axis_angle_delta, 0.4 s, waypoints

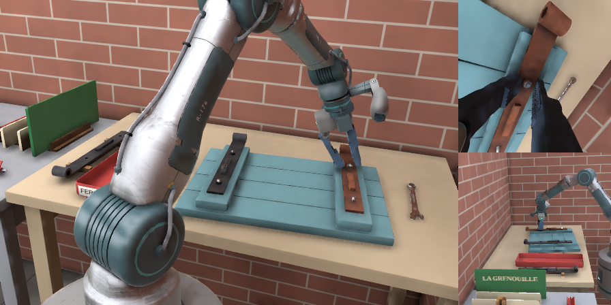R 581 -326 69, 8 -38 -92, 19 -90 39, 23. Base. Camera -460 -280 518, 88 23 -41, 27 -96 4

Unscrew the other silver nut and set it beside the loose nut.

position: 0.0 0.1 -1.2; rotation: -0.02 0.02 -1.00 0.9; gripper: 1.6
base: 0.0 0.0 0.0
